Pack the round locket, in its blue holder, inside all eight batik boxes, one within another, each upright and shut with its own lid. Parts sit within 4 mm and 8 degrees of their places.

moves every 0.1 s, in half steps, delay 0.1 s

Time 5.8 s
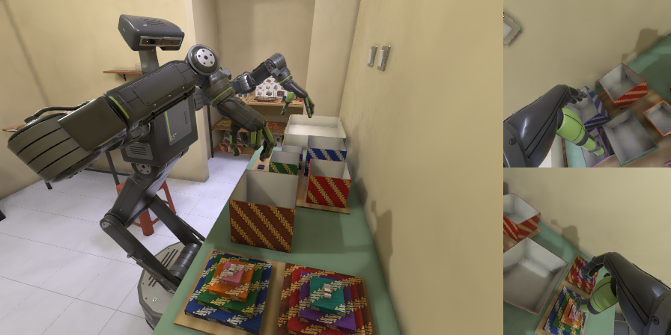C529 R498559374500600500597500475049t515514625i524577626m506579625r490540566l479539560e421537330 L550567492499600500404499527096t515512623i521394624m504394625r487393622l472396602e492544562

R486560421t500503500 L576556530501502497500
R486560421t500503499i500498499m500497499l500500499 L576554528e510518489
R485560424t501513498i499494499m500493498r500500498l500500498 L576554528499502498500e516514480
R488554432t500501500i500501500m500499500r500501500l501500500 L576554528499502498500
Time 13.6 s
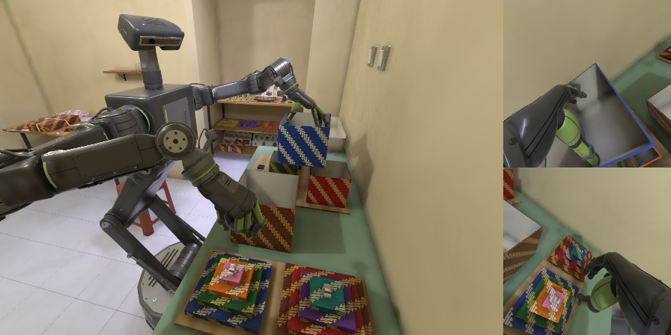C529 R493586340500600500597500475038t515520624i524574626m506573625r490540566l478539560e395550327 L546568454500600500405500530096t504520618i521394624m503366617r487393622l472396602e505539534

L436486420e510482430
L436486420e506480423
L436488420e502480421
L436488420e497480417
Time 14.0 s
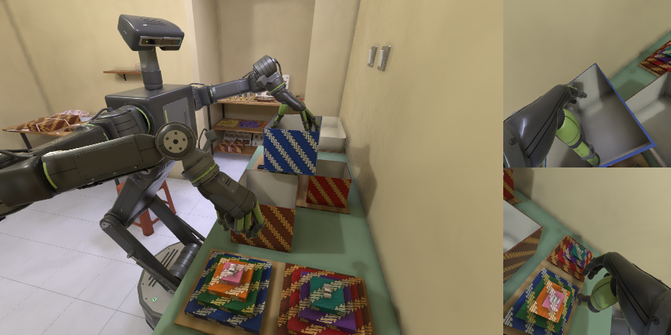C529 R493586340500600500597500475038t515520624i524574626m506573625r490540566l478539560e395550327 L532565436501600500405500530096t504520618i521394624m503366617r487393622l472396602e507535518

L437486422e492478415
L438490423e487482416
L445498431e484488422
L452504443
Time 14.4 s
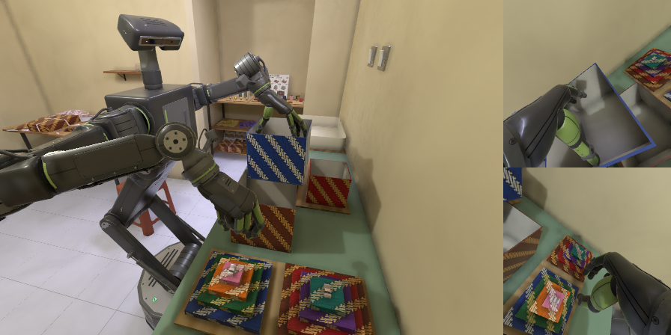C529 R493586340500600500597500475038t515520624i524574626m506573625r490540566l478539560e395550327 L519563418500600500405500530096t504520618i521394624m503366617r487393622l472396602e506530500

L463508457
L475512471
L486510485
L492502495
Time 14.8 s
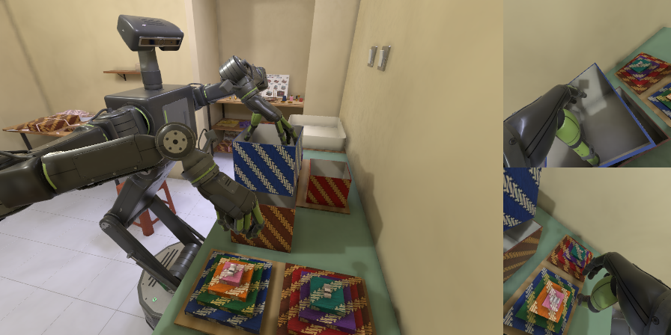C529 R493586340500600500597500475038t515520624i524574626m506573625r490540566l478539560e395550327 L510565407501600500405500530096t504520618i521394624m503366617r487393622l472396602e503530489

hold
hold
hold
hold
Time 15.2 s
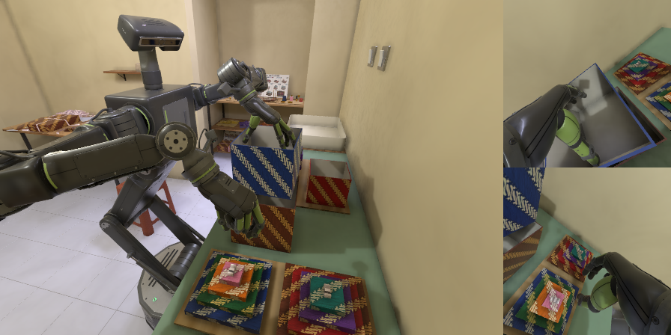C529 R493586340500600500597500475038t515520624i524574626m506573625r490540566l478539560e396550327 L510566406500600500405500530096t504520618i521394624m503366617r487393622l472396602e503530488

hold
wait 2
L499498506
hold
hold
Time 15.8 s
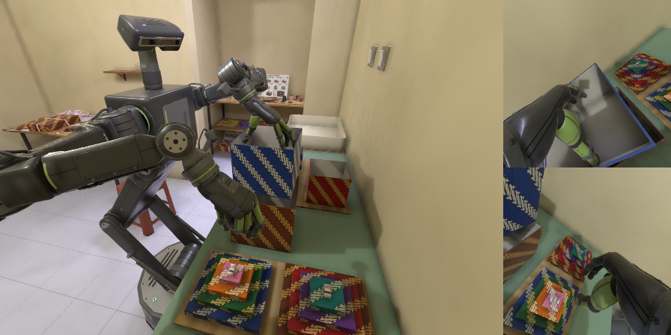C529 R493586340500600500597500475038t515520624i524574626m506573625r490540566l478539560e395550327 L510566406500600500405500530096t504520618i521394624m503366617r487393622l472396602e503530488

hold
L498500497501494502500e493492485
L497504492502490503500e490488480
L498504489500490504500e489488479
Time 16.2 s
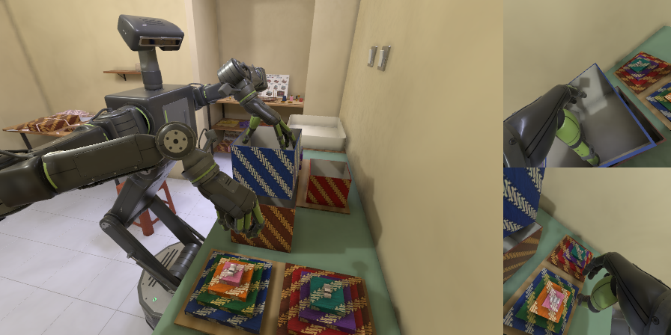C529 R493586340500600500597500475038t515520624i524574626m506573625r490540566l478539560e395550327 L510567405499600501404499527096t504520618i521394624m503366617r487393622l472396602e502530487

L498508489500492504500e489488483
L497522495e494492490
L499538503500498500500e501506497
L500556504e507524496
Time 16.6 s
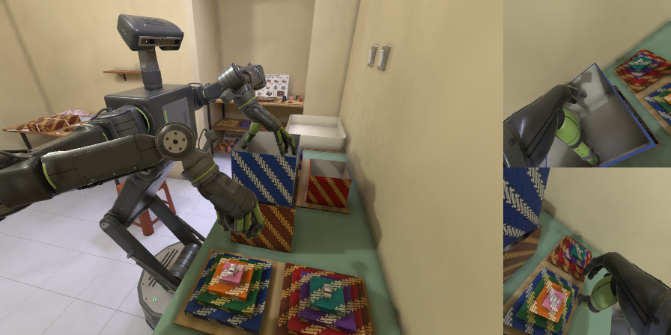C529 R493586340500600500597500475038t515520624i524574626m506573625r490540566l478539560e395550327 L509571403497600501403497523096t504520618i521394624m503366617r487393622l472396602e500528484

L499570503e510536496
L499576503e510538496
L499578503
L499576503
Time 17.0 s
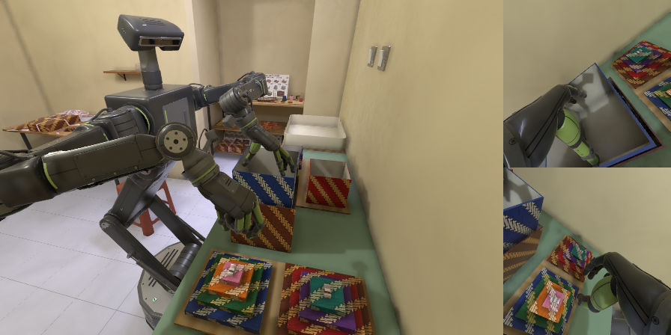C529 R493586340500600500597500475038t515520624i524574626m506573625r490540566l478539560e396550327 L510587403497600501403497522096t504520618i521394624m503366617r487393622l472396602e502534484

L497576502e508568490
L498572504e508576497
L499566503e504574495
L499550503e500562496
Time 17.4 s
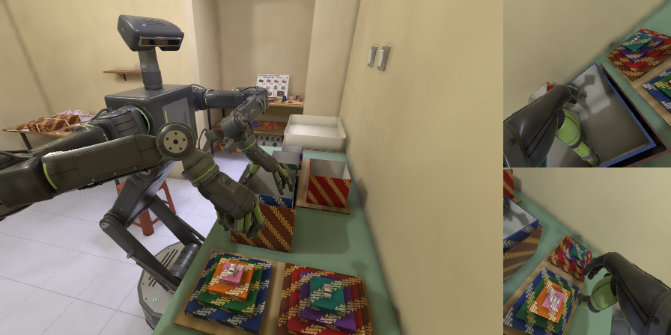C529 R493586340500600500597500475038t515520624i524574626m506573625r490540566l478539560e395550327 L510605403497600501403497523096t504520618i521394624m503366617r487393622l472396602e504548484

L498534501e498542497
L498522504
L498508504
hold
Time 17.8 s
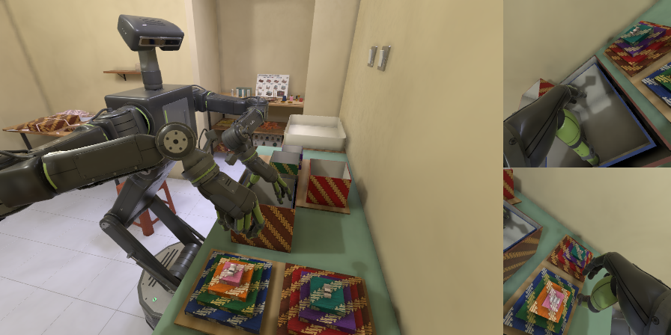C529 R493586340500600500597500475038t515520624i524574626m506573625r490540566l478539560e395550327 L510612403497600501403497523096t504520618i521394624m503366617r487393622l472396602e504558484

hold
hold
hold
hold
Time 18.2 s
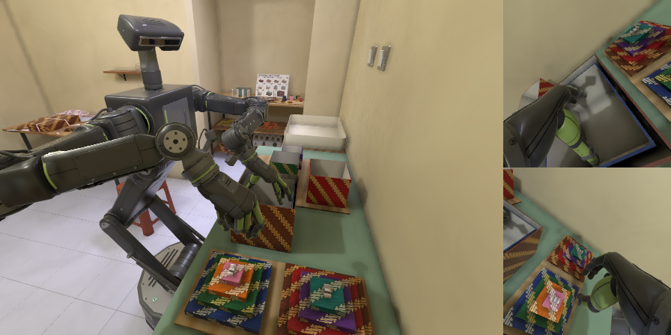C529 R493586340500600500597500475038t515520624i524574626m506573625r490540566l478539560e395550327 L510612403497600501403497523096t504520618i521394624m503366617r487393622l472396602e504558484

L499498503497500499500
L499500503496500498500
L499502503
L498502501
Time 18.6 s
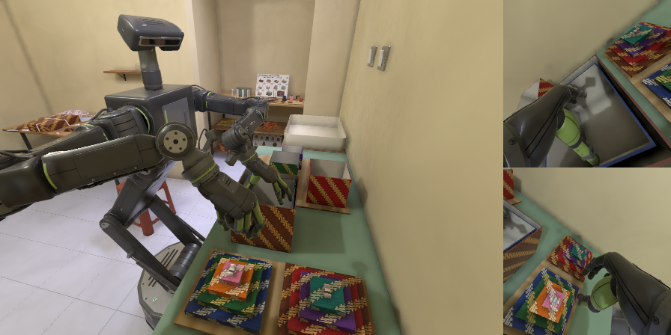C529 R493586340500600500597500475038t515520624i524574626m506573625r490540566l478539560e395550327 L510613403498600500403498523096t504520618i521394624m503366617r487393622l472396602e505558485

L498502501
L497502502
L498500504
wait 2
Lt508493505i500502501m501526508r500502500l500501501
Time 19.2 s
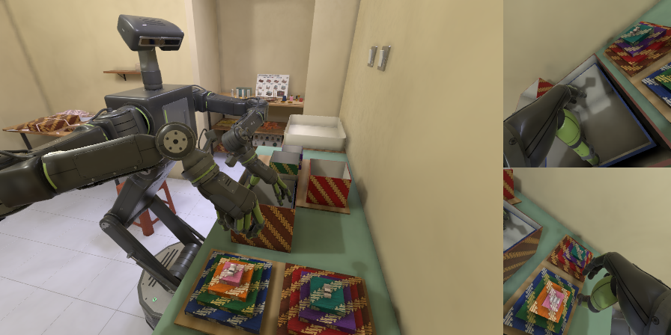C529 R493586340500600500597500475038t515520624i524574626m506573625r490540566l478539560e395550327 L510614403497600500403498523096t504520618i521394624m503366617r487393622l472396602e505559484

Lt511487507m501529508
Lt509478508i500507502m500529507
Lt504475506i500510503m500515502
Lt502503499i500498499m500502500
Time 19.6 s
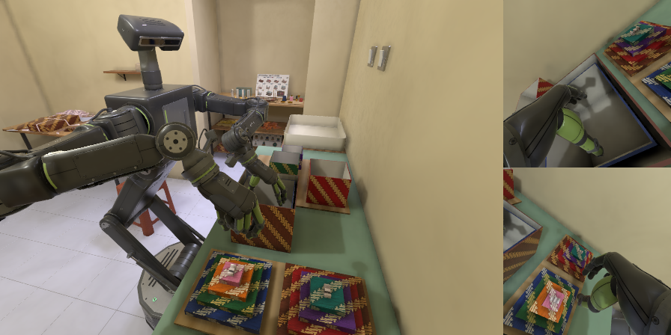C529 R493586340500600500597500475038t515520624i524574626m506573625r490540566l478539560e395550327 L510614404498600500403498523096t513508624i521398625m504393625r488395622l472397603e505559485

hold
Li500494498
hold
Lt500501500
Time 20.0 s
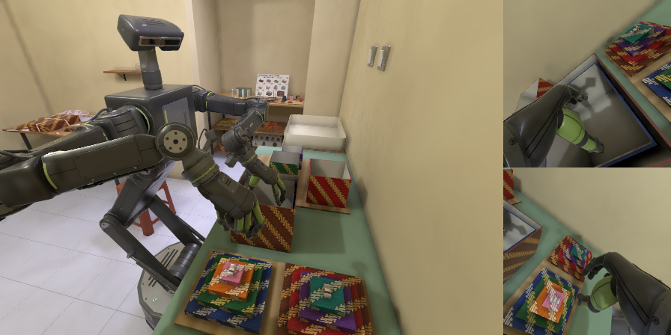C529 R493586340500600500597500475038t515520624i524574626m506573625r490540566l478539560e395550327 L510614403498600500403498523096t515509624i521400626m504396625r488395622l472397603e505559485

Lt500502499i500495498m500498500r500498500l500499499
L499488503
L499474503
L498450501t500501500
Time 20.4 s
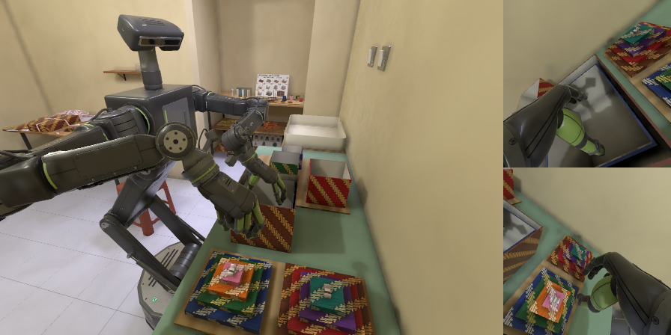C529 R493586340500600500597500475038t515520624i524574626m506573625r490540566l478539560e395550327 L510612404498600500403498523096t515512623i521399626m504394625r487393622l472396602e505559485

L497430502
L498412504e500454500
L503406508e498438501
L517416515e501438516
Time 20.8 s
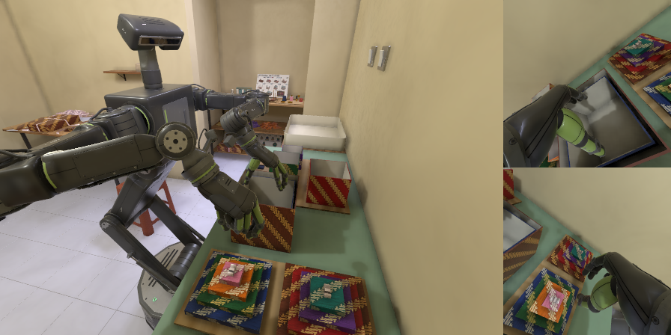C529 R493586340500600500597500475038t515520624i524574626m506573625r490540566l478539560e395550327 L510596404498600499403498523096t515513623i521399626m504394625r487393622l472396602e505551485

L534434528
L553460543500502500500
L565490551
L574510558499504498500
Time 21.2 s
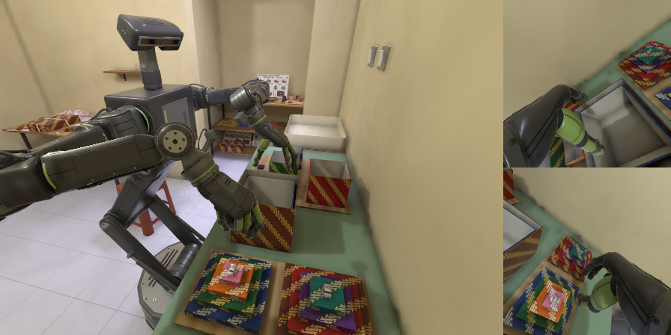C529 R493586340500600500597500475038t515520624i524574626m506573625r490540566l478539560e396550327 L519585410498600500403498523096t515512623i521399626m504394625r487393622l472396602e506542491

L579520562
L580524563499502498500e509516563
L579524562500502500500
L580522560502504499500
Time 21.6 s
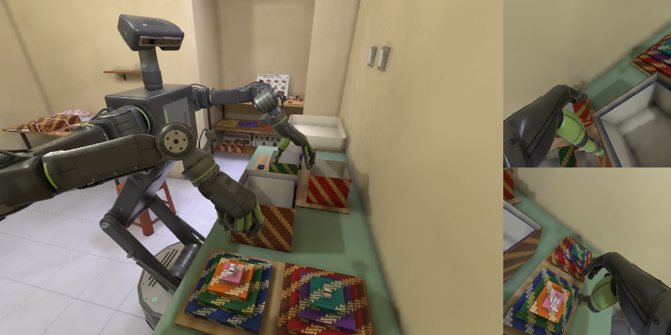C529 R493586340500600500597500475038t515520624i524574626m506573625r490540566l478539560e395550327 L537590423498600499403499526096t515512623i521399626m504394625r487393622l472396602e509546505

L580522560501504497500
L580524563
L580522563499502498500
L580522563e498512530
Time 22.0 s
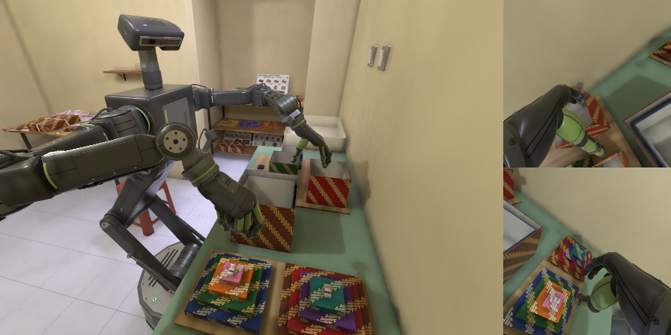C529 R493586340500600500597500475038t515520624i524574626m506573625r490540566l478539560e395550327 L555595436499600500404499528096t515512623i521399626m504394625r487393622l472396602e510550516

L579522562499502498500e498510523
L570520555499504498500
L560518547
L547512537
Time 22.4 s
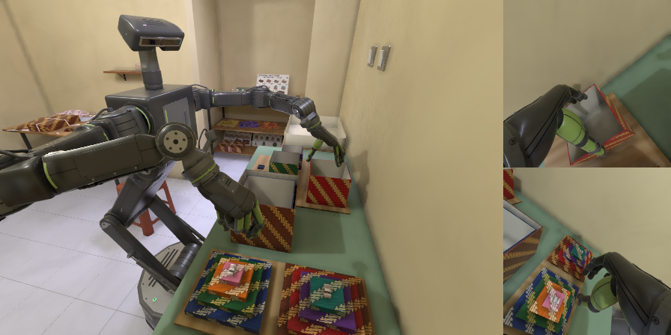C529 R493586340500600500597500475038t515520624i524574626m506573625r490540566l478539560e395550327 L572601448499600500405499530096t515512623i521399626m504394625r487393622l472396602e509553522

L534508528501500497500
L518504517
L505500508
L500498504
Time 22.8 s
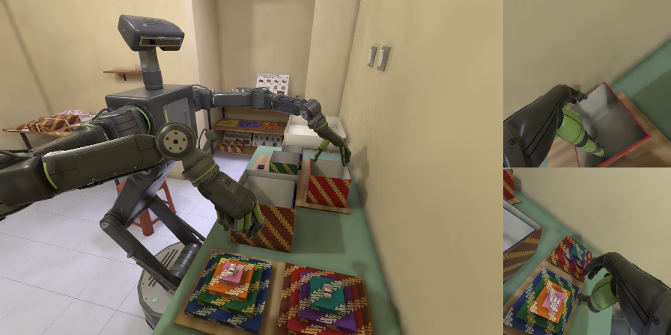C529 R493586340500600500597500475038t515520624i524574626m506573625r490540566l478539560e395550327 L579603453500600500405500531096t515512623i521399626m504394625r487393622l472396602e509555522

hold
hold
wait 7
L502508499
L503518498
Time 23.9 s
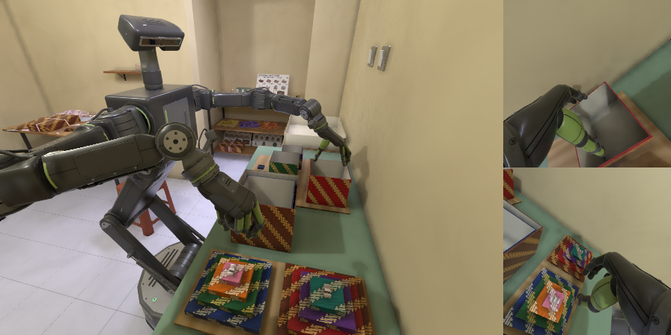C529 R493586340500600500597500475038t515520624i524574626m506573625r490540566l478539560e395550327 L579603453500600500405500531096t515512623i521399626m504394625r487393622l472396602e509555522

L503526501
L501532502
L499540503
L498542504
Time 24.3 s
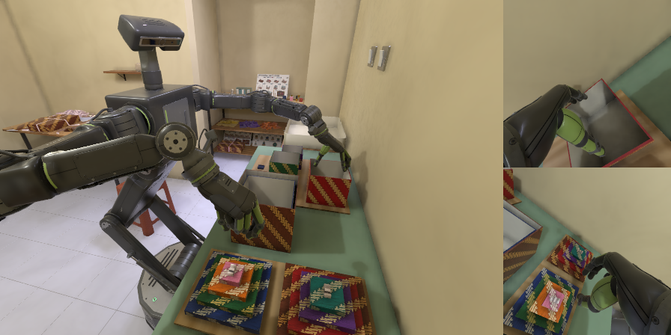C529 R493586340500600500597500475038t515520624i524574626m506573625r490540566l478539560e395550327 L580610452500600500405500531096t515512623i521399626m504394625r487393622l472396602e509558521

L498536504e500512496
L499528503
L498516501
L497510502
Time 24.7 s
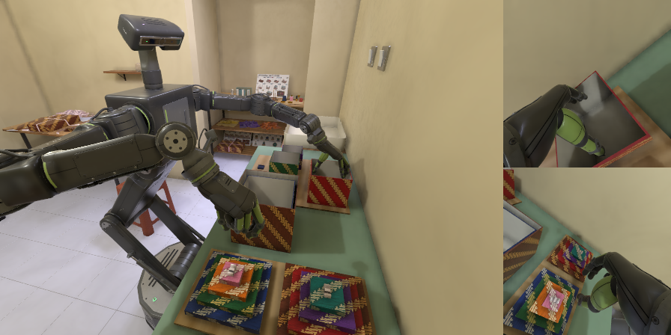C529 R493586340500600500597500475038t515520624i524574626m506573625r490540566l478539560e395550327 L580617452500600500405500531096t515512623i521399626m504394625r487393622l472396602e509561520

hold
hold
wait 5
Lt500504498l501502501
Lt501510496
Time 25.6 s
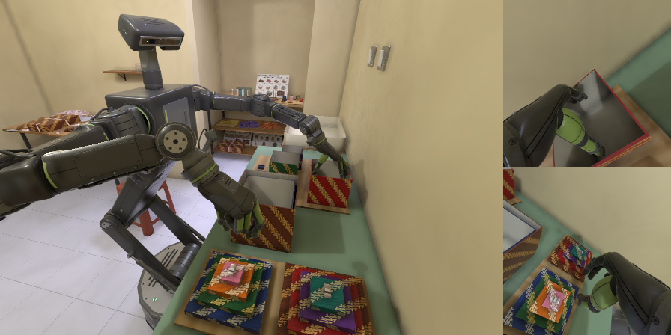C529 R493586340500600500597500475038t515520624i524574626m506573625r490540566l478539560e395550327 L580618452500600500405500531096t515513623i521399626m504394625r487393622l472396602e509562520

Lt502510496
Lt501508497
Lt501509496
Lt500509495
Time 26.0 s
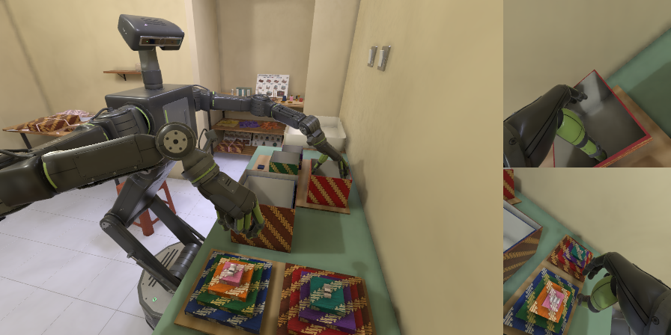C529 R493586340500600500597500475038t515520624i524574626m506573625r490540566l478539560e395550327 L580618452500600500405500531096t516519620i521399626m504395625r487393622l473398603e509562520

Lt501507497
Lt501507497
Lt501509495
Lt501506497
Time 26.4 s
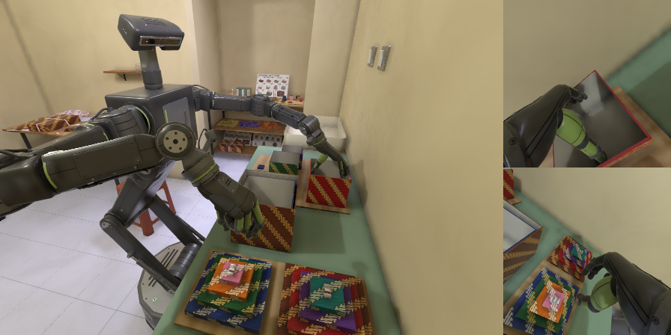C529 R493586340500600500597500475038t515520624i524574626m506573625r490540566l478539560e395550327 L580618452501600500405500531096t516521620i521399626m504397626r487393622l473398603e509562520

hold
hold
hold
L499492503
L499484503
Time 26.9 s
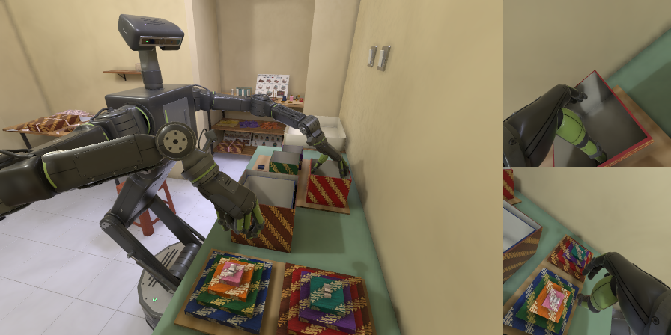C529 R493586340500600500597500475038t515520624i524574626m506573625r490540566l478539560e395550327 L580618452501600500405500531096t516521620i521399626m504397626r487393622l473398603e509562520

L498468501
L493454500
L487432494
L478414488
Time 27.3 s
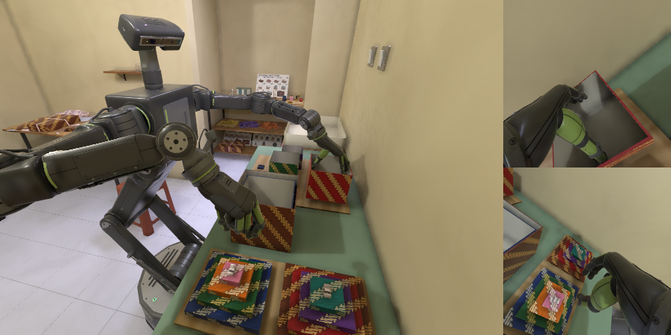C529 R493586340500600500597500475038t515520624i524574626m506573625r490540566l478539560e395550327 L579611452500600500405500531096t517521620i521399626m504398626r487393622l473398603e509560521

Re503500501 L473406484e502452496
L471404483e500450496
L469402481e500452488
L469404481e497454488
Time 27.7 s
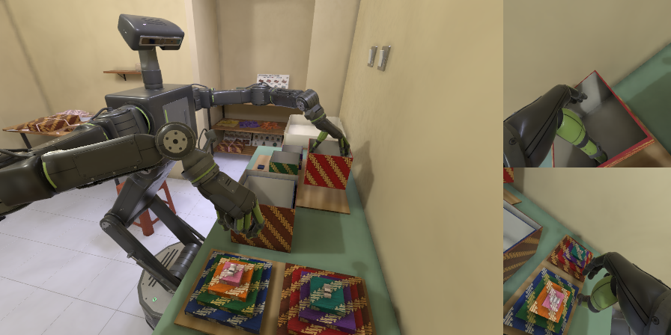C529 R493586340500600500597500475038t515520624i524574626m506573625r490540566l478539560e395550327 L574590448500600500405500530096t517521619i521399626m504398626r487393622l473398603e509550521

L466414479e497458483
L461426475e497464481
L444448464e497472481
L431466454e498476478
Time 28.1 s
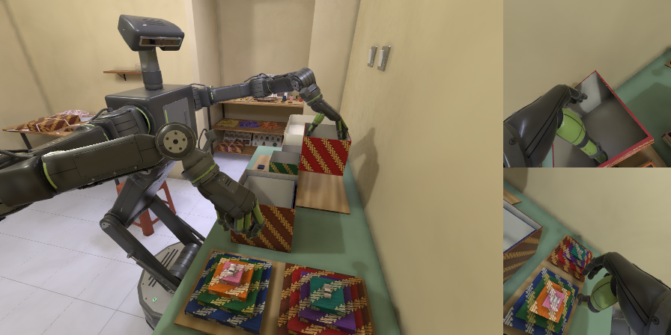C529 R493586340500600500597500475038t515520624i524574626m506573625r490540566l478539560e395550327 L566573442500600500405500530096t517521619i521399626m504398626r487393622l473398603e509541518

L422478447e498480471
L420478444e497480464
L418478445500498500500
L418478445
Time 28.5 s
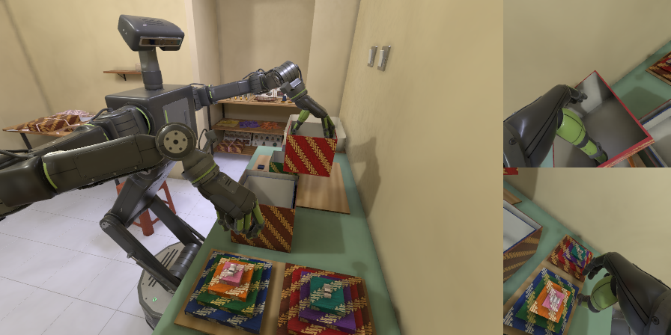C529 R493586340500600500597500475038t515520624i524574626m506573625r490540566l478539560e395550327 L549569430500600500405500530096t517521619i521399626m504398626r487393622l473398603e508536513

L417478443
L417478443
L418478445
L421480446e483476442
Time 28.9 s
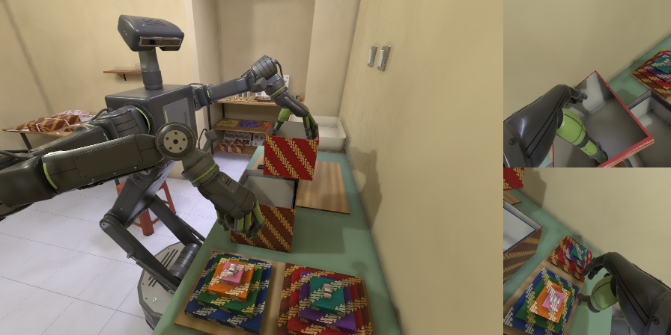C529 R493586340500600500597500475038t515520624i524574626m506573625r490540566l478539560e395550327 L531564417501600500404501529096t517521619i521398626m504398626r487393622l473398603e506532502

L426494450e484484444
L436512458e487496454
L452532469
L468548480
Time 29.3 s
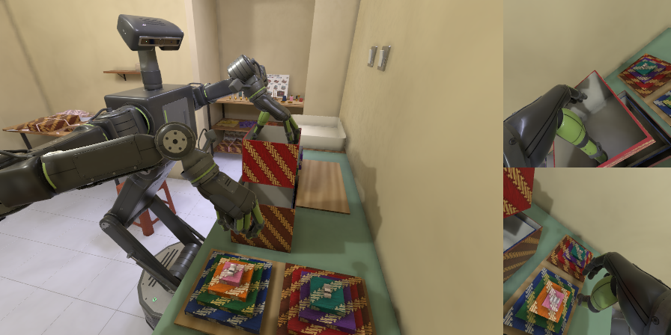C529 R493586340500600500597500475038t515520624i524574626m506573625r490540566l478539560e395550327 L516565406501600500404501529096t517521619i521398626m504398626r487393622l473398603e503528491

L483548492
L493538500
L498522504
L499508503499500498500
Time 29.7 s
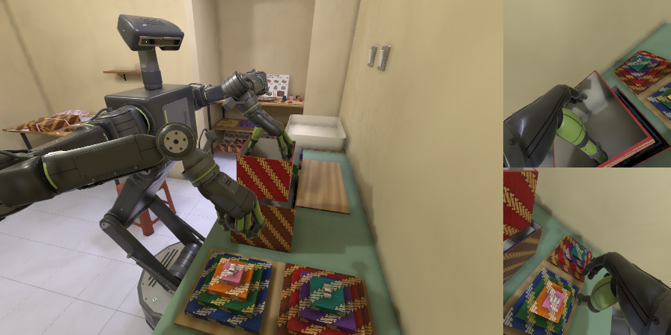C529 R493586340500600500597500475038t515520624i524574626m506573625r490540566l478539560e396550327 L513575404501600500404501529096t517521619i521398625m504398626r487393622l473398603e503533487

hold
L497498502
hold
hold
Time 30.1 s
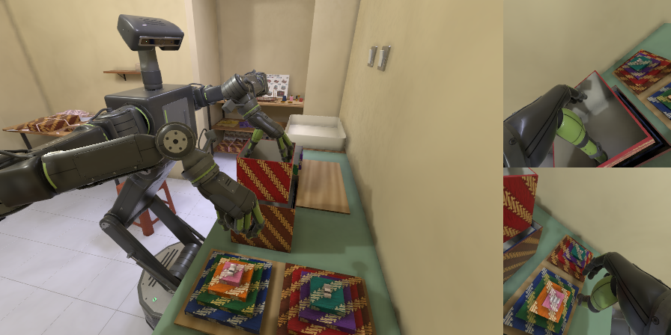C529 R493586340500600500597500475038t515520624i524574626m506573625r490540566l478539560e395550327 L513576404501600500404501529096t517521619i521398625m504398626r487393622l473398603e503534488

hold
L499504503497500499500
L499514503
L499530506497500499500
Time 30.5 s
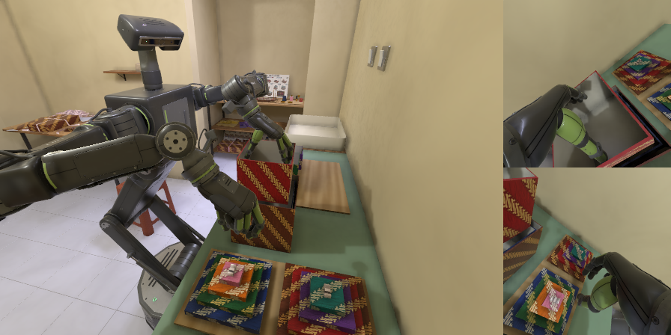C529 R493586340500600500597500475038t515520624i524574626m506573625r490540566l478539560e395550327 L513577404502600499404502530096t517521619i521398625m504398626r487393622l473398603e504534488

L499546503
L499564503e505530497
L499576503e505536497
L499582503e505546497
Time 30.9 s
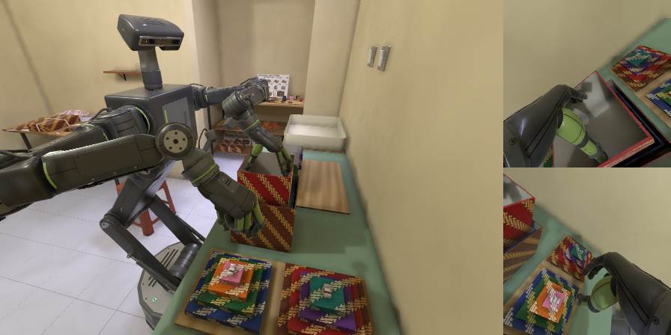C529 R493586340500600500597500475038t515520624i524574626m506573625r490540566l478539560e395550327 L513589404502600498404502530096t517521619i521398625m504398626r487393622l473398603e505540488

L498584504e503548493
L497580502e501542494
L498572501
L499556503
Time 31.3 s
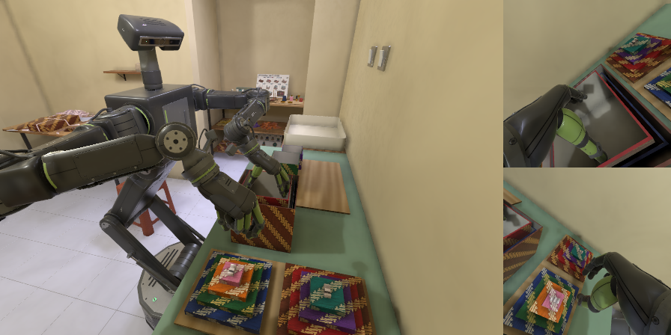C529 R493586340500600500597500475038t515520624i524574626m506573625r490540566l478539560e395550327 L513610404502600498404502530096t517521619i521398625m504398626r487393622l473398603e506552487

L499540503
L499524503
L498508501
L497500502
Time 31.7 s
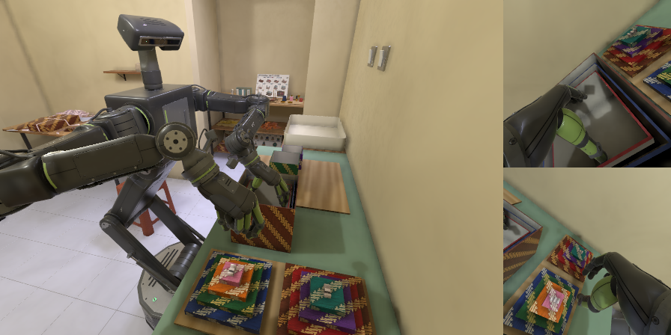C529 R493586340500600500597500475038t515520624i524574626m506573625r490540566l478539560e395550327 L513616404502600498405502530096t517521619i521398625m504398626r487393622l473398603e506556487

hold
hold
hold
hold
